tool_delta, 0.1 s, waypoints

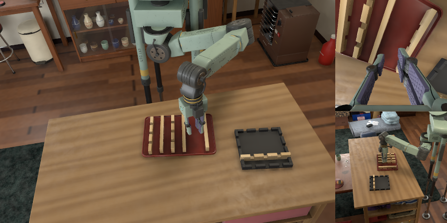R 26 828 710, 1 100 -1, 93 0 38, 27. Base. Camera 906, -6 72 69, 100 8 0

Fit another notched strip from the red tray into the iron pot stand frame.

R523476501500501517500 B500500500
